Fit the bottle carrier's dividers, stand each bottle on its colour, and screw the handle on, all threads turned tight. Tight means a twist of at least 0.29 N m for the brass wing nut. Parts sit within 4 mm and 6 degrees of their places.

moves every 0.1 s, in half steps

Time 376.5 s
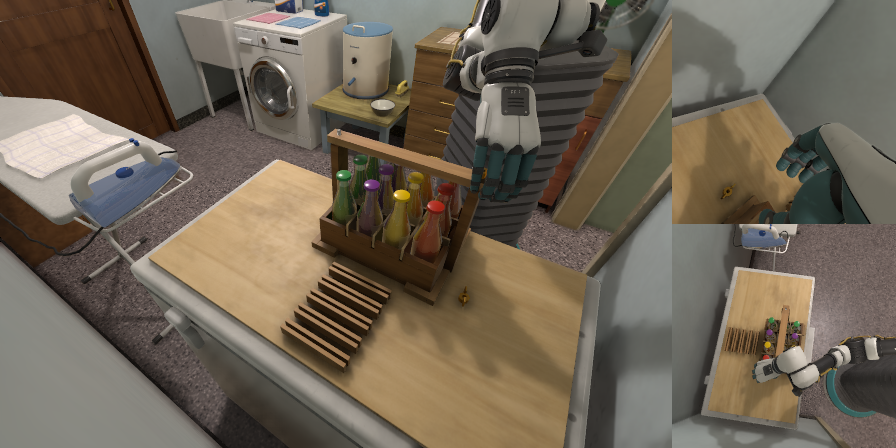C544 R558577350500600500487500401042t517517625i521574626m504574625r488575622l472576610e574569442

R462498500500512500500t499507499
R463496511498512501500
R470496525499512503500t497504500
R480496534501512502500t496501500
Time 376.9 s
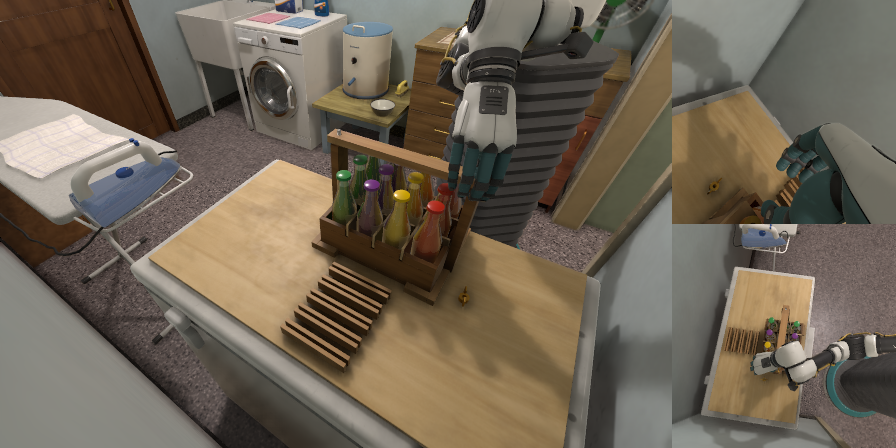C544 R551576352500600500478500403034t518525624i521574626m504574625r488575622l472576610e571568443

R494498538500512500500t495499500
R504498538500512500500t495496500
R517498532500514500500t496495500
R526498523500514500500t498494501
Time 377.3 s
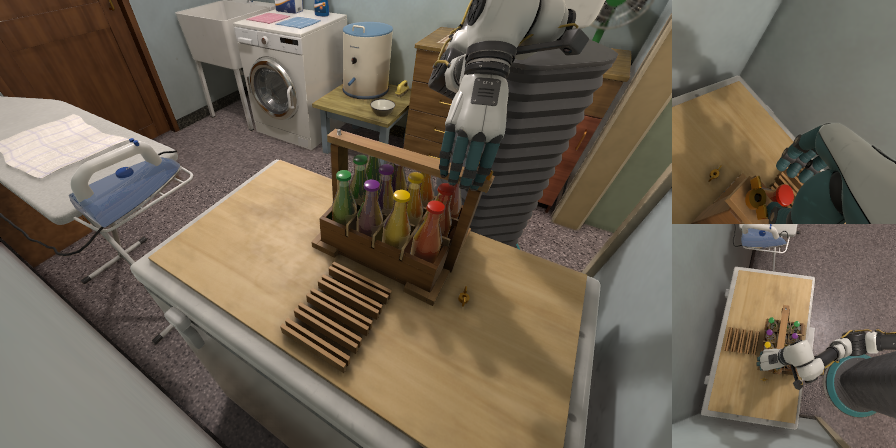C544 R552577359500600500468500405035t512524623i521574626m504574625r488575622l472576610e568572448

R534498511500512500500t500494501
R535496499500512500500t502494501
R532496487500512500500t503495501
R523496478500512500500t504495501
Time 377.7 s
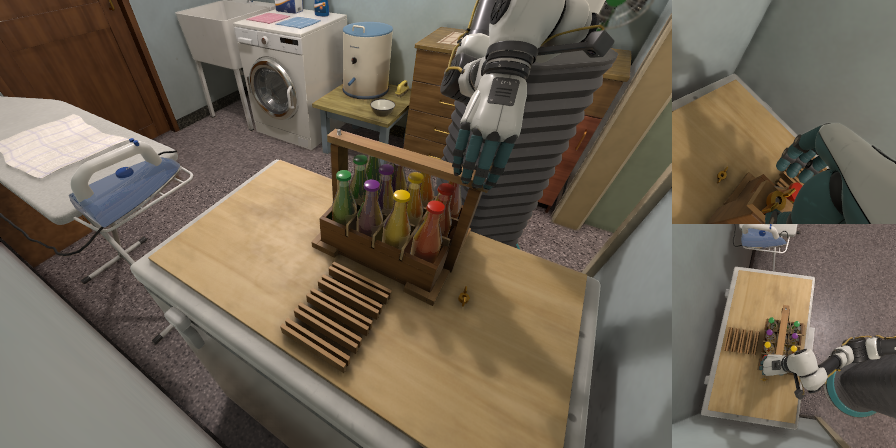C544 R557577358500600500460500408041t511518624i521574626m504574625r488575622l472576610e575574446

R511496471500512500500t505497500
R500496467500512500500
R486496471500514500500t506502500
R476496478498514501500t505505500
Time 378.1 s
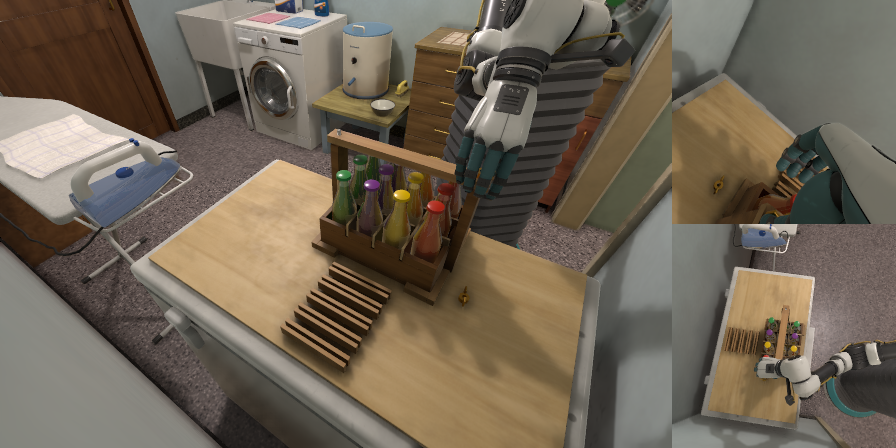C544 R556577352500600500452501412046t515512625i521574626m504574625r488575622l472576610e580571441

R469496490498512501500t504507500
R463496502500512500500t502509500
R466496516500514500500t500509499
R471496527499514503500t496509499
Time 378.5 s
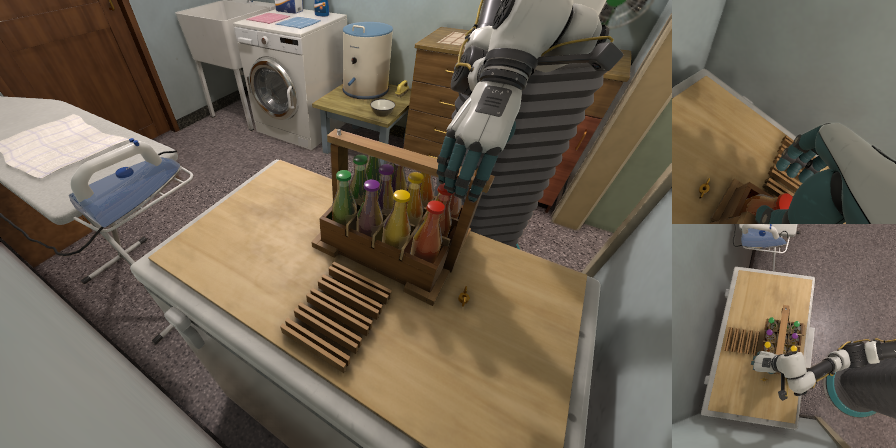C544 R550577352500600500444500417040t521519625i521574626m504574625r488575622l472576610e578569440

R482496537499512503500t495507499
R493496541500512500500t493503499
R507498539500512500500t493499500
R522498532500512500500t494497500
